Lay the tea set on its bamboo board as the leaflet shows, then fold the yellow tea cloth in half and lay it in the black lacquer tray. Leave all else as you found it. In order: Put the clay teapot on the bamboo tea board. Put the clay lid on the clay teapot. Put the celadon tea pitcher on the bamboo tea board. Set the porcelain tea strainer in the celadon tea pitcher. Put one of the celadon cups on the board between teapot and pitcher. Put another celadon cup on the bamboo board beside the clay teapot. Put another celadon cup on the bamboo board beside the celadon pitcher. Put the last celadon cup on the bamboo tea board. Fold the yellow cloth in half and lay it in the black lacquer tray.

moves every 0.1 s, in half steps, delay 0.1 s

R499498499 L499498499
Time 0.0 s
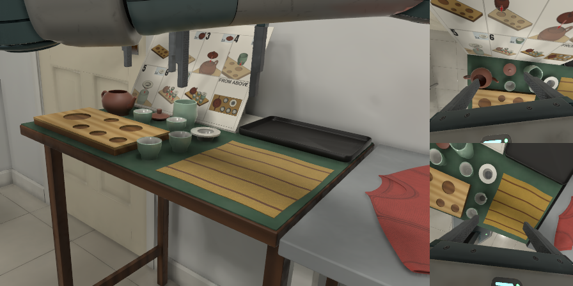C519 R503531412500600500593500464128e557483350 L457534497500600500593500464128e372477489

B499497494
B495490480
B491482463
L502496491 B487475449
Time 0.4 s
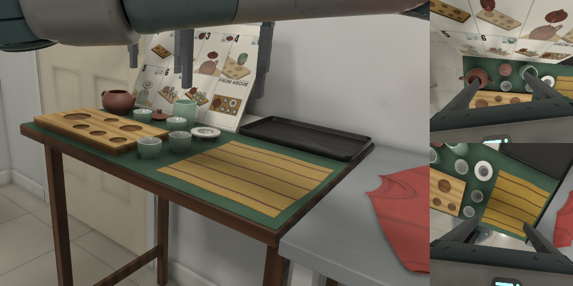C519 R507531407500600499592500460128e558483344 L464535493500600499592499460128e377477488

B485471441
B485471442
B488476451
B492484465
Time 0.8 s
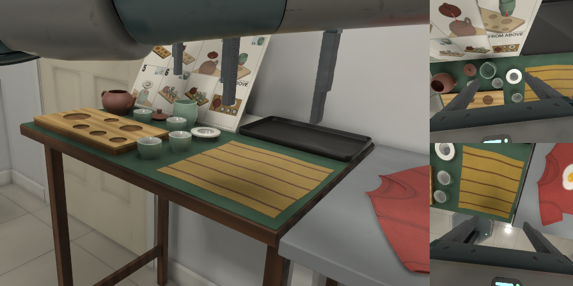C519 R524531374499600500584501445128e563483306 L496534466499600500584501445128e408476478

R491496508 B496493483
hold
hold
hold
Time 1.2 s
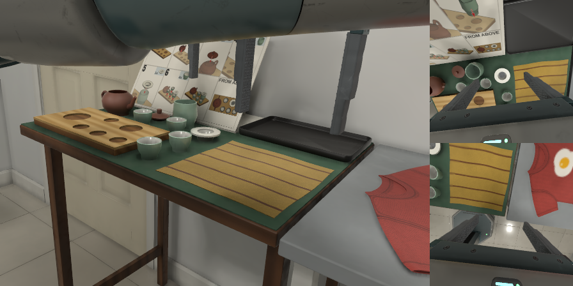C519 R526531366500600500581500442128e563483292 L502535460500600500581500442128e419477473

hold
hold
hold
hold
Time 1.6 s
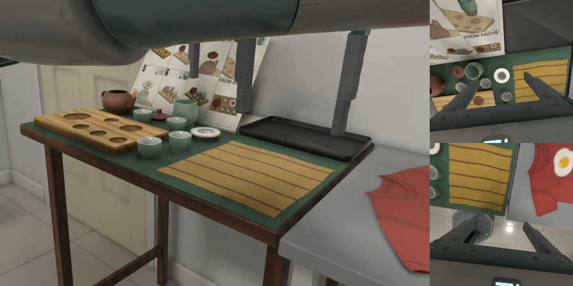C519 R527531365500600500581500442128e563483292 L503534459500600500581500442128e419477473

hold
hold
hold
L479500508500506500484
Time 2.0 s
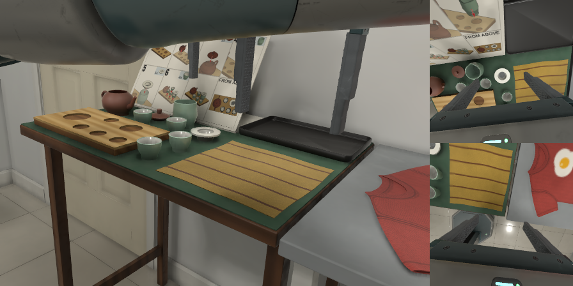C519 R527531366500600500581500442128e563483292 L503535460500600500581500442128e419477473

L456502522500514500500
L423506544500526500500
L397510558500536500500
L376512569500542500500e383516556
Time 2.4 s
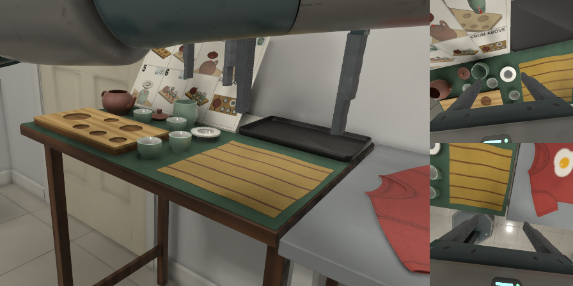C519 R527531366500600500581500442128e563483292 L493536466500600500573500432112e409478479

L367512574500546500500e373514553
L364512574500546500500
L364512574499548501500
L364514574499548501500
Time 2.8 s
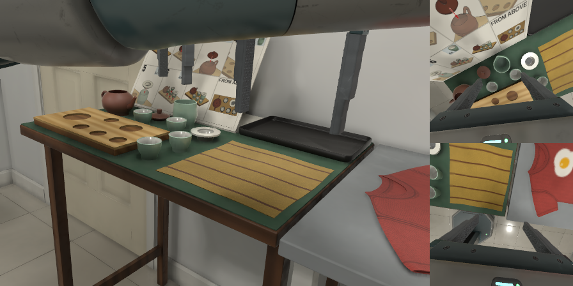C519 R527531366500600500581500442128e563483292 L473538477501600500555500416112e392480486

L364514577499548501500
L364516577500546500500e369518515
L367518574500546500500
L378524568501542501500
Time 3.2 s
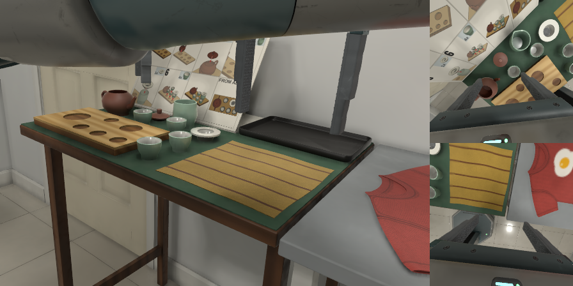C519 R527531366500600500581500442128e563483292 L451541490501600500529500404112e369484491

L396528557501536501500
L427530540501526501500
L456526522500516500500
L479518511
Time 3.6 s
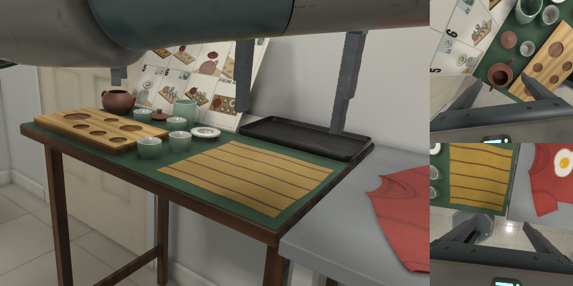C519 R526531366500600500581500442128e563483292 L434546500501600500510500400112e351488491

hold
hold
L499500499
hold
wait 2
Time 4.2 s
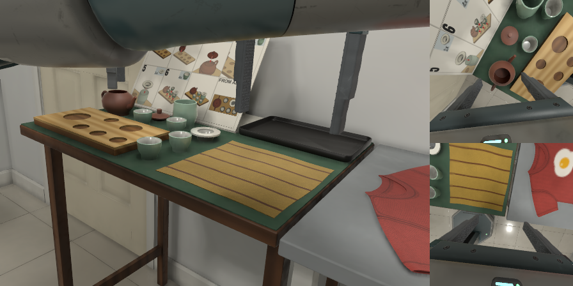C519 R526531366500600500581500442128e563483292 L433547501500600500508500400112e348490491

hold
L497496497
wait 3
L501518496
L504540493
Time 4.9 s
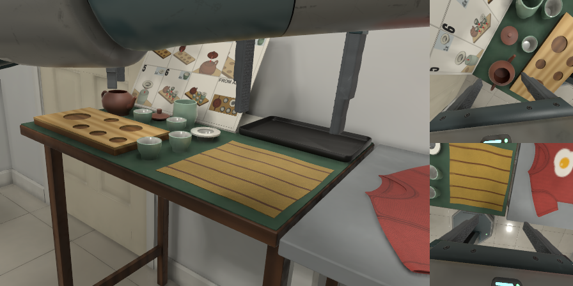C519 R526531366500600500581500442128e563483292 L433547501500600500508500400112e348489491

L504564493
L503574497e506532503
L499568499
L497552500500500500500
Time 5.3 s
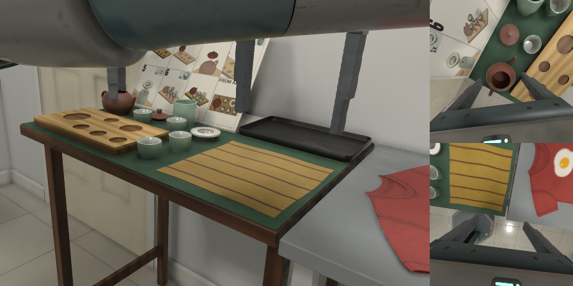C519 R527531366500600500581500442128e563483292 L433556500500600500508500400112e349494491

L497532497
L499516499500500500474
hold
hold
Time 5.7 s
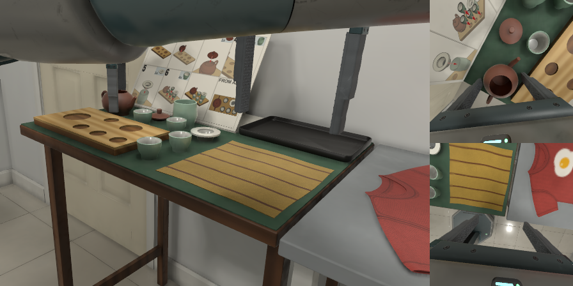C519 R526531366500600500581500442128e563483292 L433563500500600500508500400112e349497491

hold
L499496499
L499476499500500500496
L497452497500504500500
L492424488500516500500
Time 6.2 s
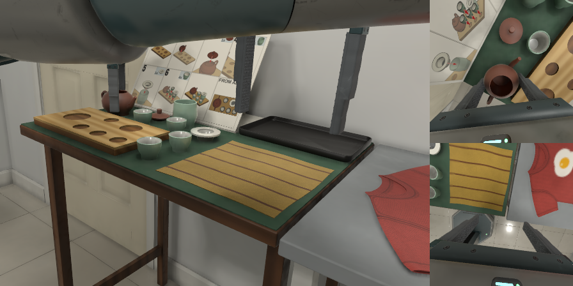C519 R527531366500600500581500442128e563483292 L433563500500600500508500400090e349497491

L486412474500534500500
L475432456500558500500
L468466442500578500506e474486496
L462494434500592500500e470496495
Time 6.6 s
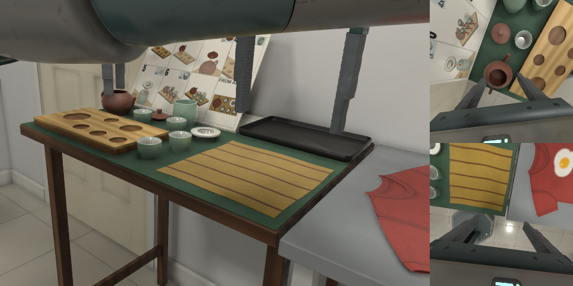C519 R527531366500600500581500442128e563483292 L432550497500600500491500400091e347491491

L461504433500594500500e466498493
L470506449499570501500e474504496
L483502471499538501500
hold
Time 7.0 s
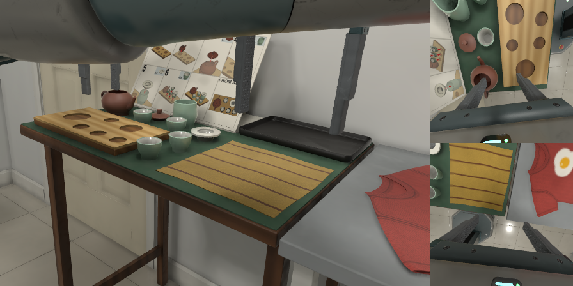C519 R526531366500600500581500442128e563483292 L425550486500600501443501418087e341491490

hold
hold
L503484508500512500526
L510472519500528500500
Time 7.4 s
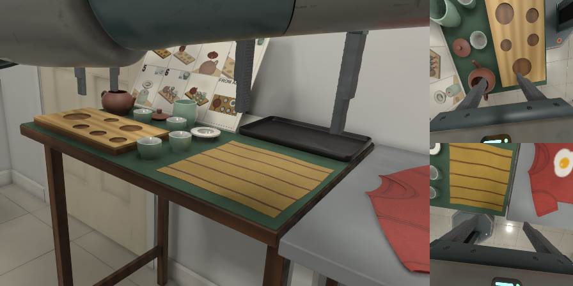C519 R527531366500600500581500442128e563483292 L425550485499600500438500422089e341491490

L522468538500554500500
L530474551500574500500
L534486558500582500500
L533494556501580499500
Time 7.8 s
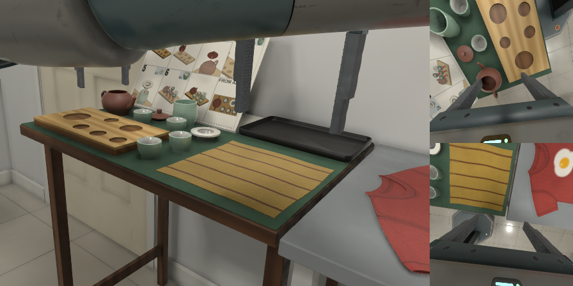C519 R526531366500600500581500442128e563483292 L428546490499600500420499440113e344489490

L525504541501562499500
L514510526501540499500
L506510514501522499500
L502506507
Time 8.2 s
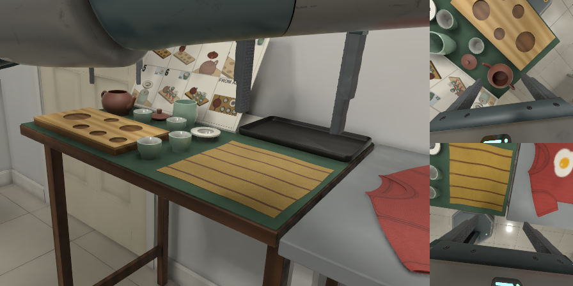C519 R527531366500600500581500442128e563483292 L433546498500600500403500475113e349491491

hold
hold
L499500499500500500500
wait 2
L499498499
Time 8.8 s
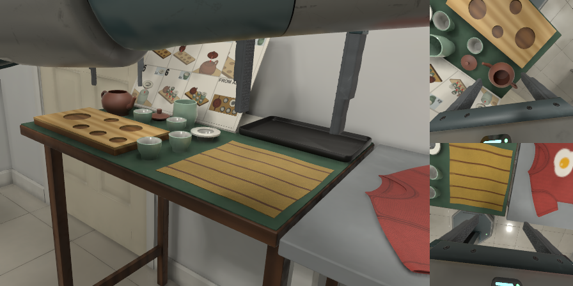C519 R527531366500600500581500442128e563483292 L434547499500600500402500480113e350491491

L497508500500494500500e500500500
L497524503500486500500e500504500
L496548504500482500500
L497568503
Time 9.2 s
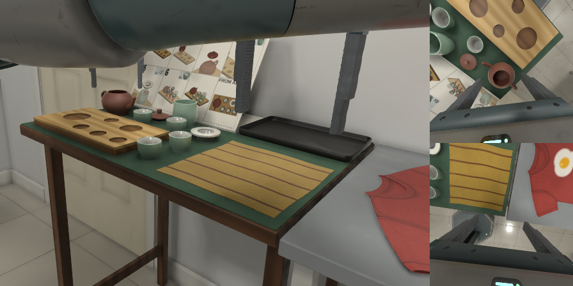C519 R526531366500600500581500442128e563483292 L434550499500600500403500475113e349491491

L497574500
L499564499
L499544499
L499524499
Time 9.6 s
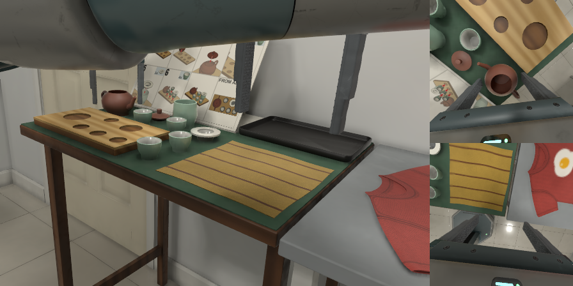C519 R526531366500600500581500442128e563483292 L433562500500600500404500471113e349497491

L499510499501500499471
hold
hold
L499498499500500500500
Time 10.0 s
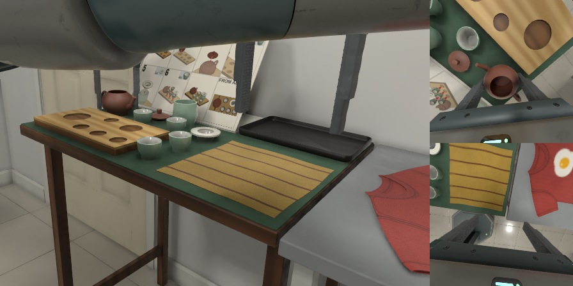C519 R526531366500600500581500442128e563483292 L433564500500600500404500471090e348498491

L499486499
L499464499500500500492
L497436492500508500500
L489414479500524500500
L481420464500548500500
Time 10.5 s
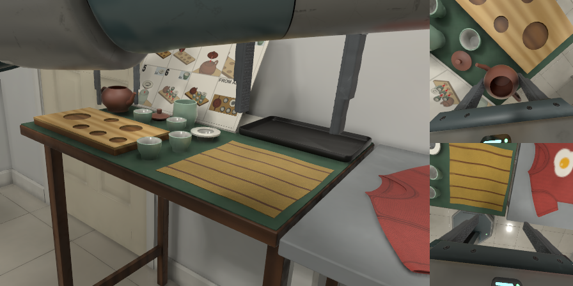C519 R527531366500600500581500442128e563483292 L433558499500600500404500474090e348495491

L470448449500572500500e474474496
L464482438500588500500
L461498433499594501500
L462506431499596501500
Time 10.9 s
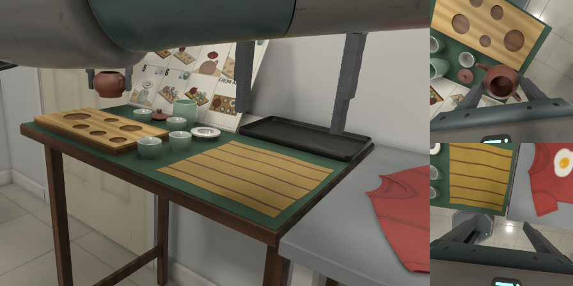C519 R527531366500600500581500442128e563483292 L429549492500600501400500508090e344492490

L462504431499596501500
L462504431500598500500
L459504431500598500500e471506493
L462506434499594501500e473500494
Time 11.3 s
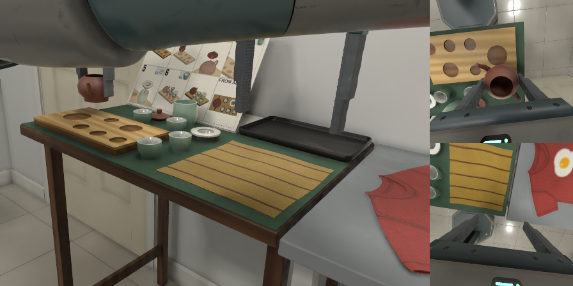C519 R527531366500600500581500442128e563483292 L423551481500600501421500561090e339493489

L465508440499586501500
L473512452499568501500
L481516467497546500500
L489516479497526500500
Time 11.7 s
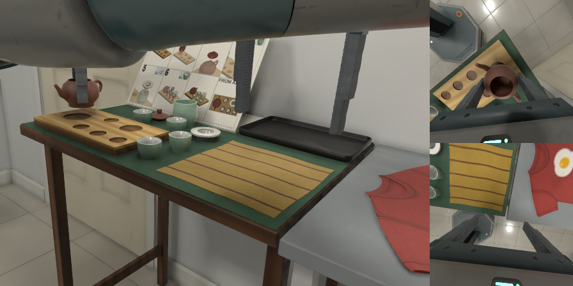C519 R526531366500600500581500442128e563483292 L417553470500600501465499594090e334494488

L494512489500512500500
L497506495500506500500
hold
hold
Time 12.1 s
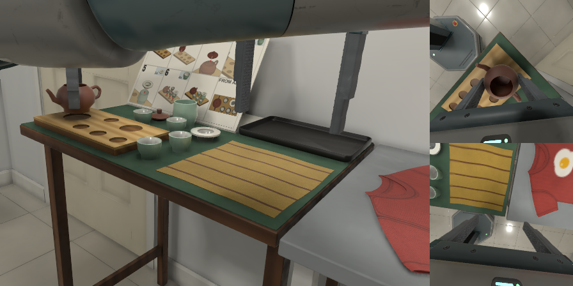C519 R526531366500600500581500442128e563483292 L416555468500600500473500596090e334495488

hold
L499508499
L499518499
L499524499
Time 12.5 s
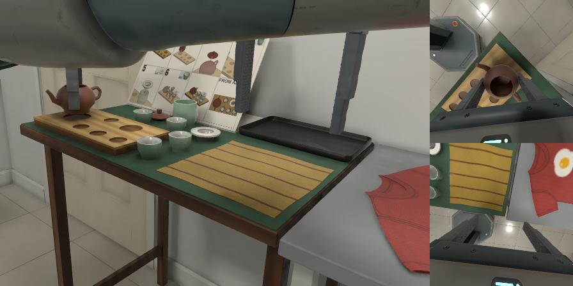C519 R526531366500600500581500442128e563483292 L416556468500600500473500596090e334496488

L497520500
L499514499
L499506499
hold
